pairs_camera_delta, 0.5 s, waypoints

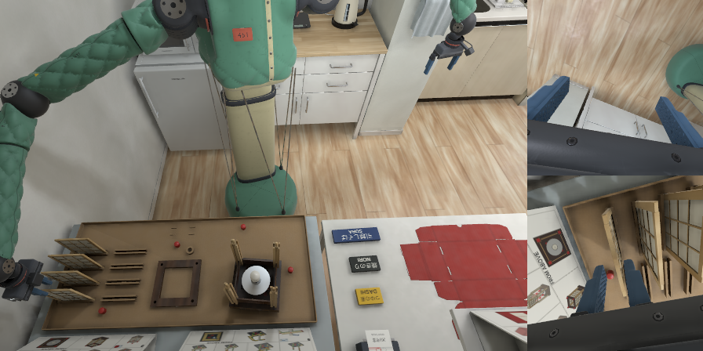R -709 366 933, 4 57 82, -2 -82 58, 24. L 803 -490 1321, 3 57 82, -97 22 -11, 110. Base. Camera 1146, -3 -57 -82

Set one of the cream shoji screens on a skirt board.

R: position x=+3 y=+20 z=+31 rotation rx=+0.2 ry=-0.2 rz=+0.4 | L: position x=+0 y=+0 z=+1 rotation rx=-0.1 ry=+0.0 rz=+0.0 | base forward=+0 left=+0 turn_left=+0.0
